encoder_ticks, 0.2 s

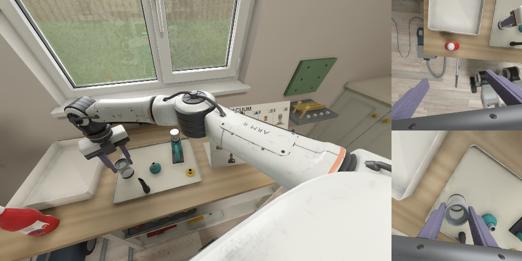R joints 87 -13 -96 42 -88 84 -136, 535 82 754, 0 0 -100, 19 -98 0, 49. L joints -17 130 31 102 129 -90 29, 397 340 1009, 0 0 -100, 0 -100 0, 128. Torso joints 236. Base. Head -28 43. Camera 143 -39 1210, 64 -35 -68, -48 -88 0
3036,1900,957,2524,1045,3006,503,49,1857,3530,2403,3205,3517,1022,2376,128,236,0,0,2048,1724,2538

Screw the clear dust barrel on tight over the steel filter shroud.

3081,1962,977,2607,1063,3041,511,36,1857,3530,2403,3205,3517,1022,2376,128,236,0,0,2048,1724,2538
